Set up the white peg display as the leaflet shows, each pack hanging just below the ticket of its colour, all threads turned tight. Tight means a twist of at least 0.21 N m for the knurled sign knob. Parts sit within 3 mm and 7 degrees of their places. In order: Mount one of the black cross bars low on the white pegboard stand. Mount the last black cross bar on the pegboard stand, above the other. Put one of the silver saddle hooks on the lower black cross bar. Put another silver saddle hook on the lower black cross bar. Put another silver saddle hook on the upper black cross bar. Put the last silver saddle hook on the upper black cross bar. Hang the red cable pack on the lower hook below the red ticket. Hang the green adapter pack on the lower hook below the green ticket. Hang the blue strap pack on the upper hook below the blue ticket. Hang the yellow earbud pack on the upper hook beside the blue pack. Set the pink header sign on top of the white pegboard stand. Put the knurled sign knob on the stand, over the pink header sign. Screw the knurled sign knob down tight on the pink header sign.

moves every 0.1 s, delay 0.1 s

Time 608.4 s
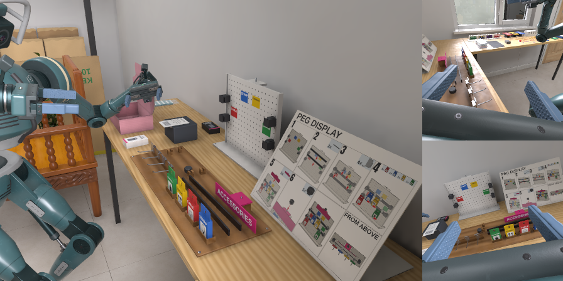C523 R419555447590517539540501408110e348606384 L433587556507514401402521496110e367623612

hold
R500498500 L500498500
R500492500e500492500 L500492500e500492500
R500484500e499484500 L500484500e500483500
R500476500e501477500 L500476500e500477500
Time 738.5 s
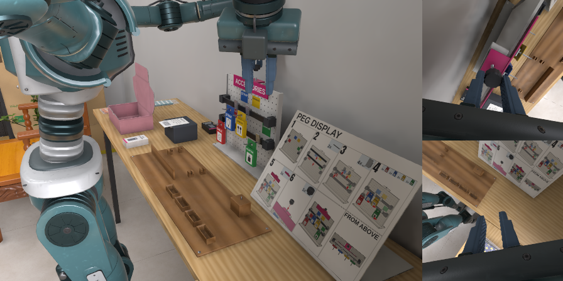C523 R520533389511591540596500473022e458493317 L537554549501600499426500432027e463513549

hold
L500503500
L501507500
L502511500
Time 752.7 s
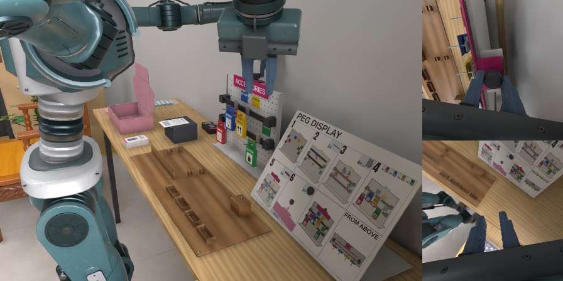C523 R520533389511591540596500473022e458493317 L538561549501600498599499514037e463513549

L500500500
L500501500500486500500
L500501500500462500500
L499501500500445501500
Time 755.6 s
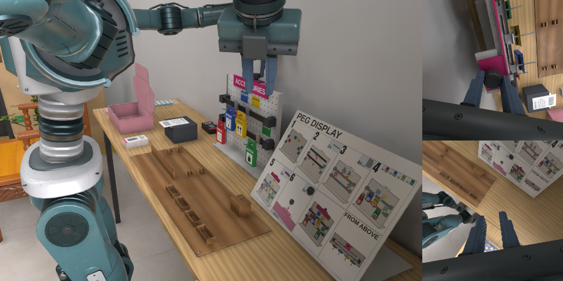C523 R520533389511591540596500473022e458493317 L538562549501600499402501519027e463515548

L500500500499563499500
L499500500499563498500e499499503
L499500500499563498500
L499500500499563499500
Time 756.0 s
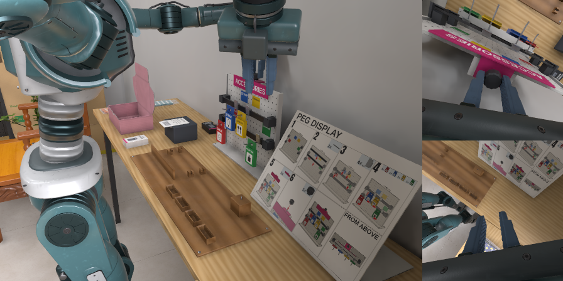C523 R520533389511591540596500473022e458493317 L538562549501600499465501594027e463515549

L499500500499562499500e500498501
L499500500499562499500
L499500500499563499500
L499500500499563499500
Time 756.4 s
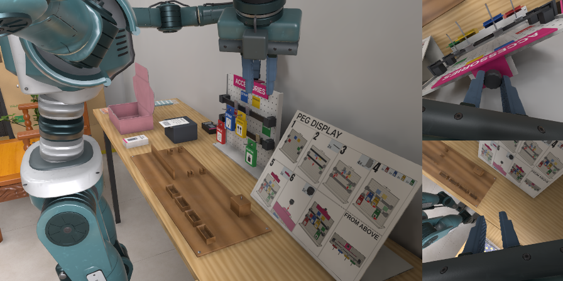C523 R520533389511591540596500473022e458492317 L538562549502600499541500591027e463514549

L499500500499563500500e500497500
L499500500499562500500
L499500501499549500500
L499500501499525500500
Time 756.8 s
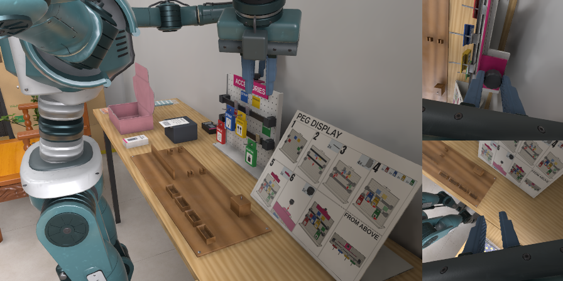C523 R520533389511591540596500473022e458493317 L538562549501600499596499526027e463514549

L500500501500507500500
hold
hold
L500500501500500500510
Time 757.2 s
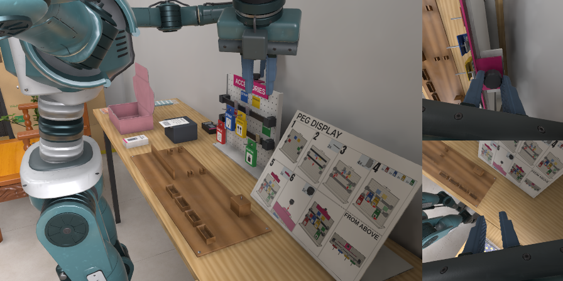C523 R520533389511591540596500473022e458493317 L538562549501600498599499514027e463514549

L500500501500500500509
hold
L500499499
L500499499500486500500
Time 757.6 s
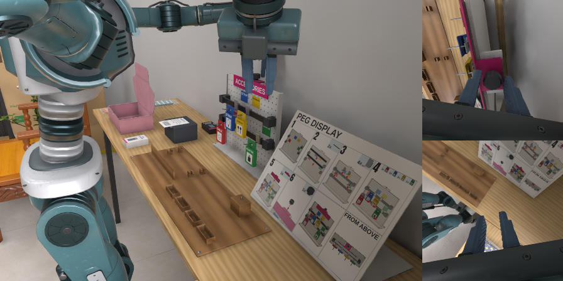C523 R520533389511591540596500473022e458493317 L538562549501600498599499514036e463514549

L500500499500462501500
L500501500500445501500e501499500
L500501500501439501500
L500500500501438501500
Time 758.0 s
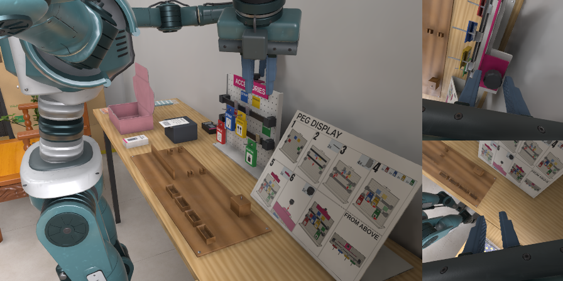C523 R520533389511591540596500473022e458493317 L538562549501600498569500573036e463514549

L499500500500437501500
L500500500500437501500e501500500
L500500500500437501500
L500500500500438501500
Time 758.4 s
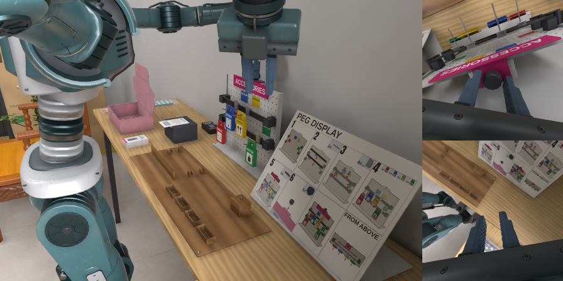C523 R520533389511591540596500473022e458493317 L538562549501600498486502599036e463515549

L500500500500438501500
L500500500500437501500e501500500
L500500500501437502500
L500500500501438501500
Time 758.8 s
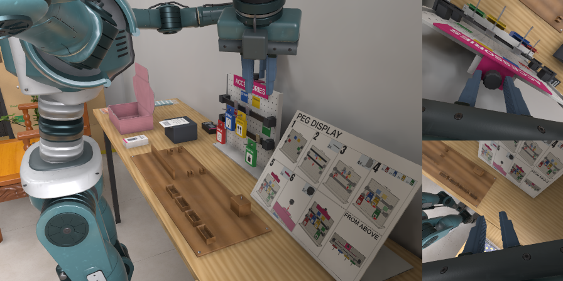C523 R520532389511591540596500473022e458493317 L538562549501600498414502550036e463515549

L500500500500438501500
L500500500500437501500e500501500
L500500500500437501500
L500500500501451501464
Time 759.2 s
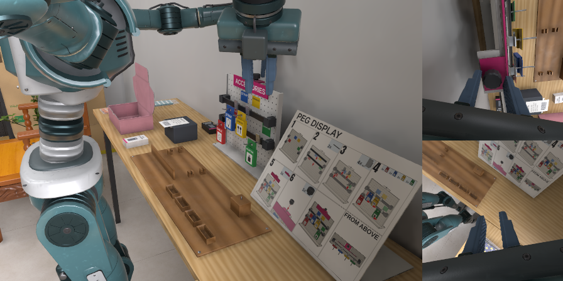C523 R520533389511591540596500473022e458493317 L538562549501600498407500464036e463516549

L500500500500475500500
L500501499500493500500
L500500500
L500500500500514500500
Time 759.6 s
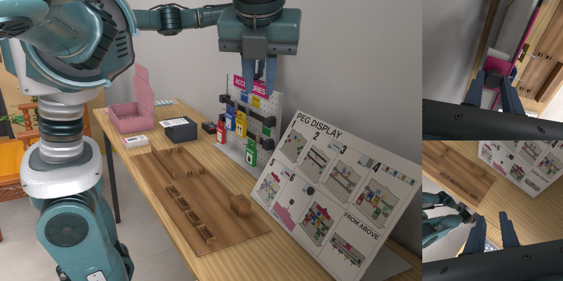C523 R520533389511591540596500473022e458493317 L538562549501600498417500444026e463516549

L500500500500537499500e498496502
L500500500500555499500
L500500500499562499500
L500500500499563499500
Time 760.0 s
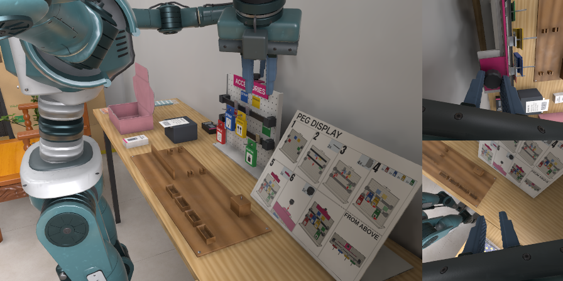C523 R520533389511591540596500473022e458493317 L538562549501600498400501508026e463515548

L500500500499563498500
L500500500499562498500e498498502
L499500500499562498500
L499500500499563498500
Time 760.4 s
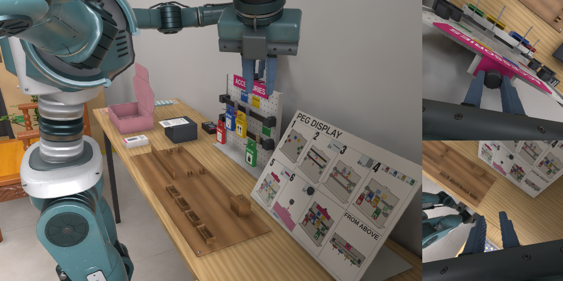C523 R520533389511591540596500473022e458493317 L538562549501600498444502583026e463515549

L499500500499563499500
L499500500499563499500e499498501
L499500500499562499500
L499500500499562499500
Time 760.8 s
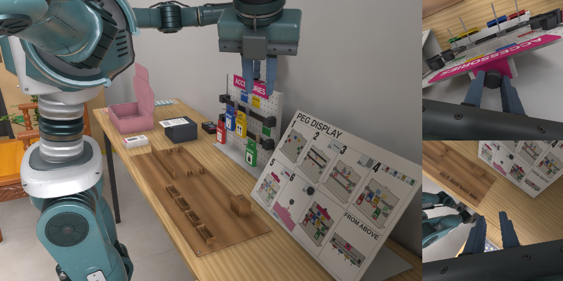C523 R520533389511591540596500473022e458493317 L538562549501600499530501595026e463514549

L499500500499563499500
L499500500499563499500e499496502
L499500500499563499500
L499500501499549499500
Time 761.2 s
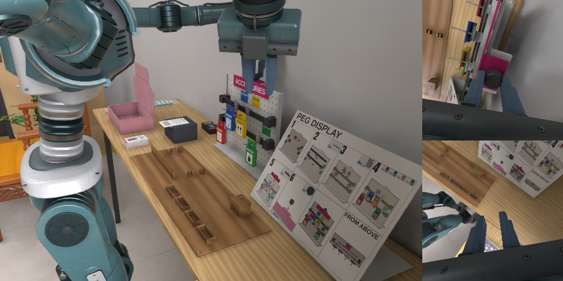C523 R520533389511591540596500473022e458493317 L538562549501600499594499535026e463514549

L499500501499525500500
L499500501500507500500
hold
hold
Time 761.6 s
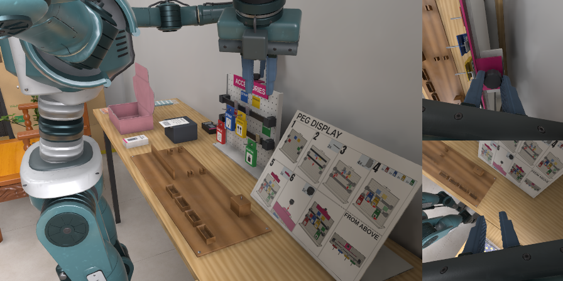C523 R520533389511591540596500473022e458493317 L538562549501600498599499514026e463514549

L500500501500500500510
hold
hold
hold
L500500499500486500500
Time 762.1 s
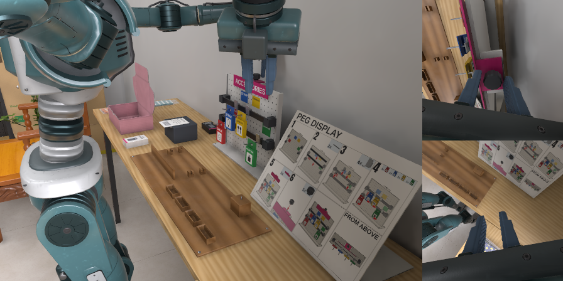C523 R520533389511591540596500473022e458493317 L538562549501600498599499514036e463514549

L500500499500462501500
L500500500500445501500
L500500500501439501500e501498500
L500500500501437501500
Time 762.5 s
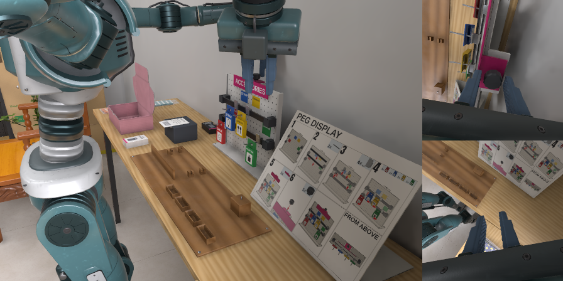C523 R520533389511591540596500473022e458493317 L538562549501600498577500564036e463514549

L500500500500437501500
L499501500500437501500
L500500500500438501500
L500500500500438501500e501499500
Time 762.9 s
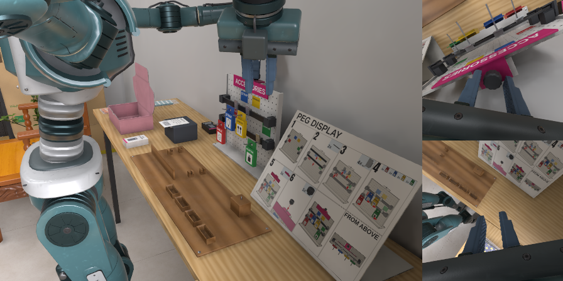C523 R520533389511591540596500473022e458493317 L538562549501600499497502600036e463515549

L500500500500437501500
L500500500500437501500
L500500500500438501500
L500500500501438501500
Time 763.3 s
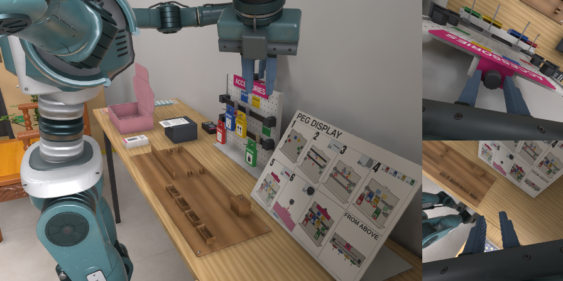C523 R520533389511591540596500473022e458493317 L538562549502600498420502560036e463516549

L500500500501437502500e502499498
L500500499500437501500
L500499500500437501500
L500500500500451501464
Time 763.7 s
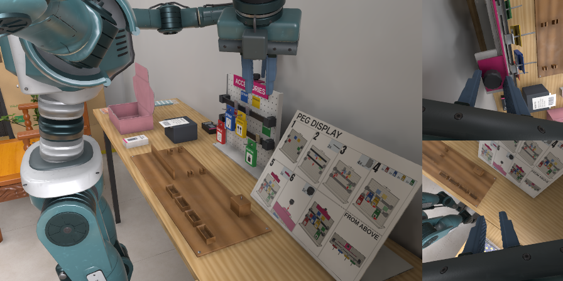C523 R520533389511591540596500473022e458492317 L538562549501600498403501474036e463516549

L500500500500475500500
hold
hold
hold
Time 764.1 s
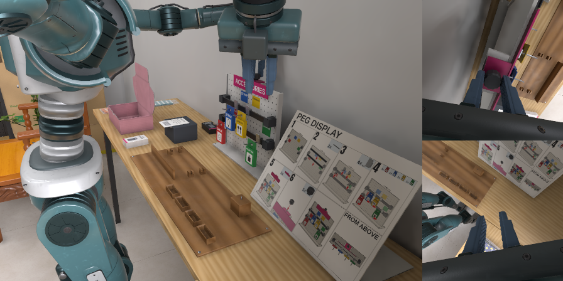C523 R520533389511591540596500473022e458492317 L538562549501600498417500444027e463517549

hold
L500500500500514500500
L500500500500538500500e499496500
Re500501500 L500500500500555499500
L500500500500561499500
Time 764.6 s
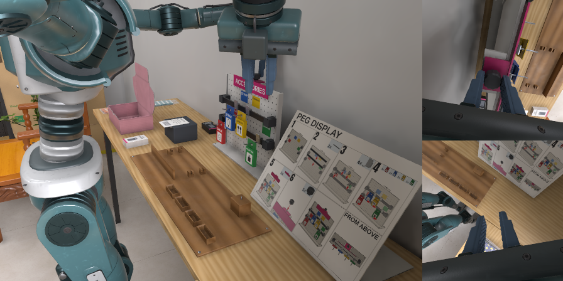C523 R520533389511591540596500473022e458494317 L538562549501600498403500475027e463515548

L500500500499563498500
L500500500499563498500
L500500500499563498500
L500500500499563498500
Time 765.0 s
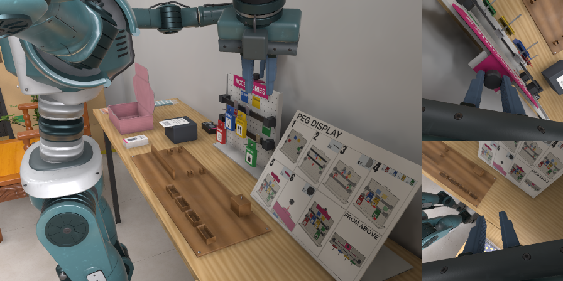C523 R520533389511591540596500473022e458493317 L538562549501600499420501560027e463515548

L500500500499563498500e497497503
L500500500499562499500
L500500500499562499500
L500500500499562499500
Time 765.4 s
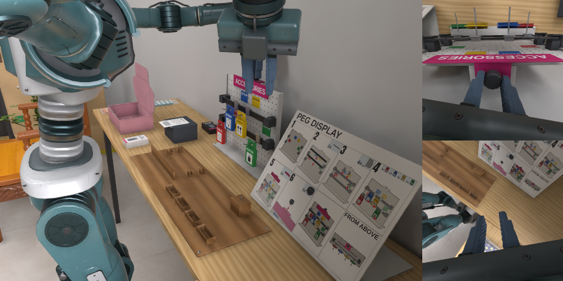C523 R520533389511591540596500473022e458493317 L538562549501600499497501600027e463514549

L500500500498563499500
L500500500498563499500e499496501
L500500500499563499500
L500500500499562499500
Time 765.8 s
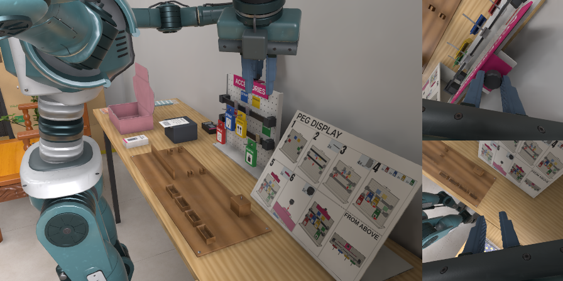C523 R520532389511591540596500473022e458493317 L538562549502600498577500564027e463514549

L500500500500549500500
L500500500500525500500
hold
L500500500500501500500
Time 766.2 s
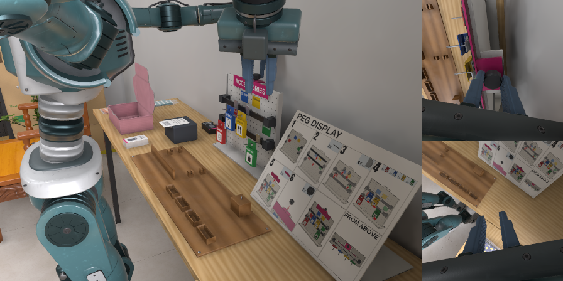C523 R520533389511591540596500473022e458493317 L538562549501600498599499514027e463514549

hold
hold
L500500500500500500510
L500500500500500500509
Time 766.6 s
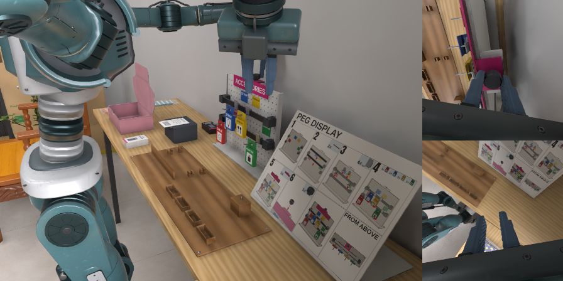C523 R520533389511591540596500473022e458493317 L538562549501600498599499514032e463514549

hold
hold
L500500500500486500500
L500500500500463500500
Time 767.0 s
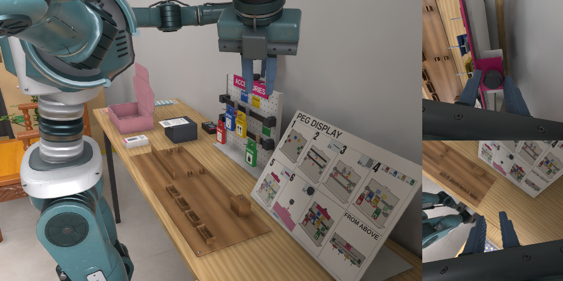C523 R520533389511591540596500473022e458493317 L538562549501600498598499520036e463514549

L500500500500445501500e500500500
L500500500500438501500
L500500500501437501500
L499501500501438501500
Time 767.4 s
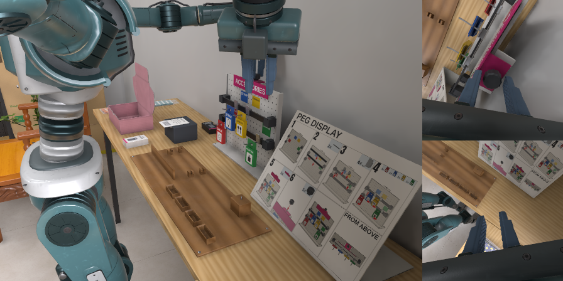C523 R520533389511591540596500473022e458492317 L538562549501600498550501586036e463515549

L500500500500438501500e501500500
L500500500500437501500
L500499500500437501500
L500500499500437501500e501499500
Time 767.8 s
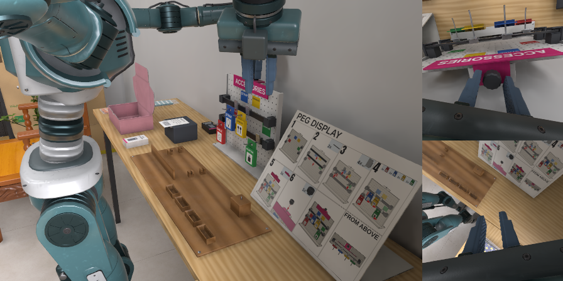C523 R520533389511591540596500473022e458493317 L538562549501600498464502593036e463515549

L500500500500438501500
L500500500500438501500
L500501500500437501500
L500500500501437501500
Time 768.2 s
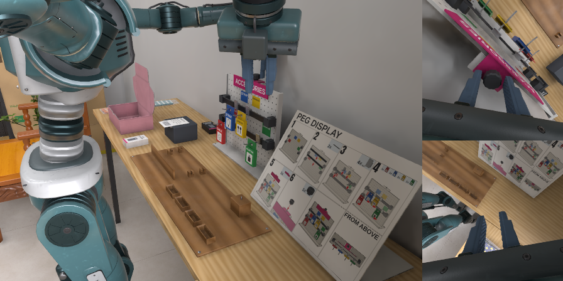C523 R520533389511591540596500473022e458493317 L538562549501600498405502530036e463516549

L500500500501438501500e501499500
L500500499500438501500
L500500500500451501464
L500500500500474501500
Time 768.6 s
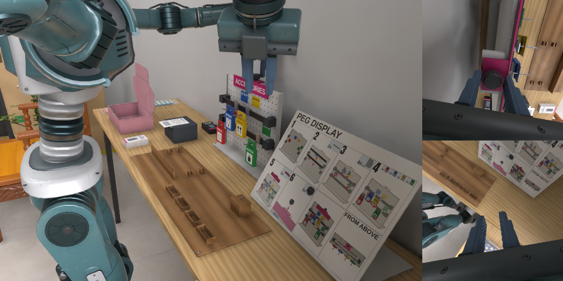C523 R520533389511591540596500473022e458493317 L538562549501600498414500450031e463516549

hold
hold
L500500500500513500500
L500500500500536499500
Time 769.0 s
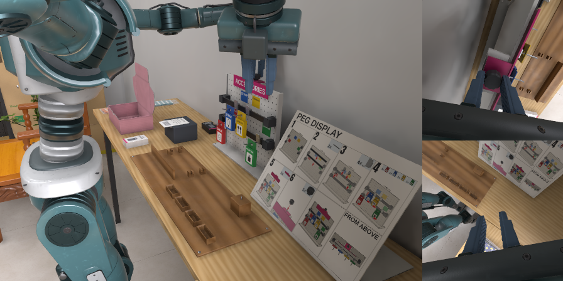C523 R520533389511591540596500473022e458493317 L538562549501600498414500449026e463516548

L500500500499553499500
L500500500499559499500
L500500500499559499500e499495501
L500500500499559498500
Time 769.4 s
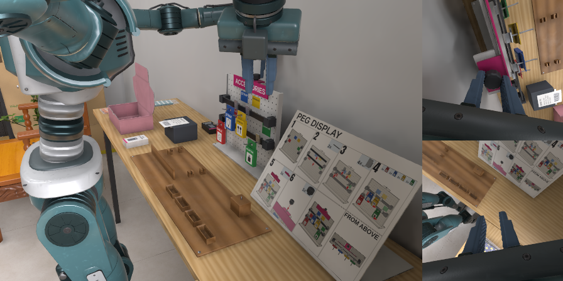C523 R520533389511591540596500473022e458493317 L538562549500600499403501526026e463515548

L500500500499559498500
L500500500499560498500
L500500500499560499500
L500500500499559499500
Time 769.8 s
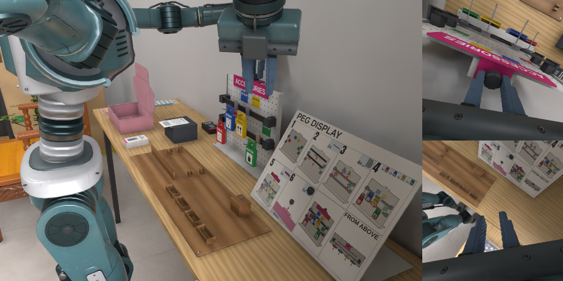C523 R520533389511591540596500473022e458493317 L538562549501600499456501590026e463515548

L500500500499559499500e497496502
L500500500498559499500
L500500500498560499500
L500500500498560499500
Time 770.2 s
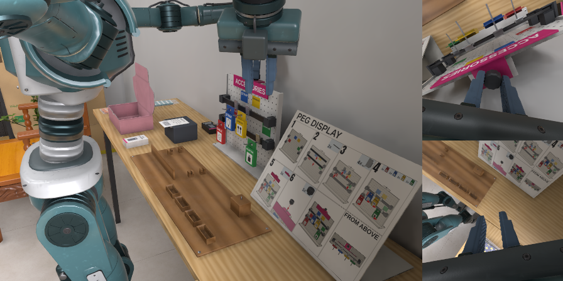C523 R520533389511591540596500473022e458493317 L538562549501600499539501592026e463514549

L500500500499553499500
L500500500499540499500
L500499500499530500500
L500499500500524500500
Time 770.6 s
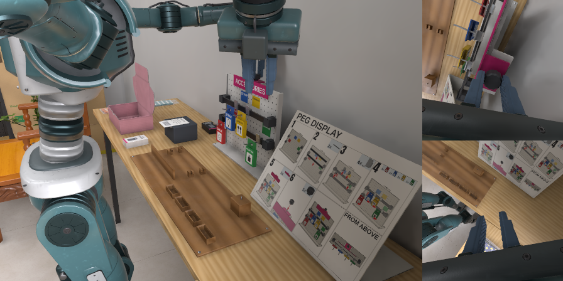C523 R520533389511591540596500473022e458493317 L538562549501600498585500553026e463515549

L500499500500521500500
L500499500500518499500e499496502
L500500500500513499500
hold
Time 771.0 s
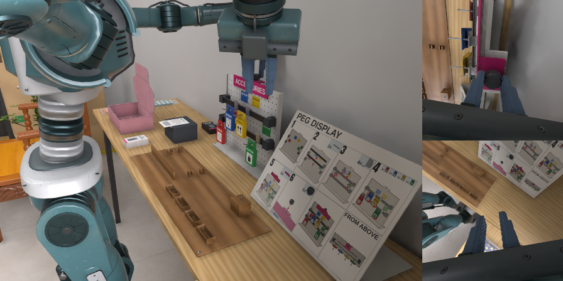C523 R520533389511591540596500473022e458493317 L538562549501600498595499532026e463514549

L500500500500503500500
hold
hold
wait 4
L500501500500506500500
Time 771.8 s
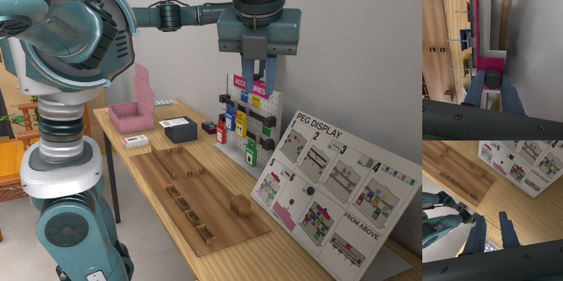C523 R520533389511591540596500473022e458493317 L538562549501600499595499530026e463514549

L500501500500510500500
hold
L500500500500504500500
hold
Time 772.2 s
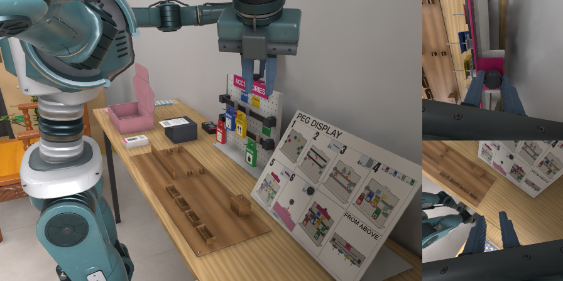C523 R520533389511591540596500473022e458493317 L538562549501600499597499523027e463514549

hold
L500500500500502500514
hold
hold
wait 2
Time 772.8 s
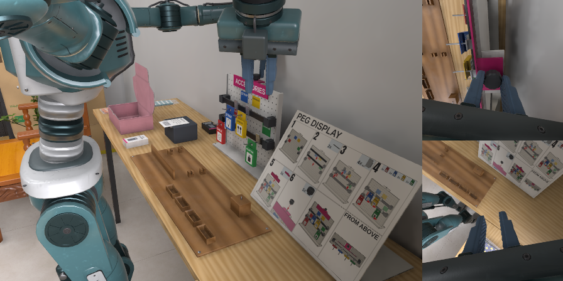C523 R520533389511591540596500473022e458493317 L538562549501600499598499522032e463514549

hold
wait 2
L500498500
L500492500
L498484499500498500500
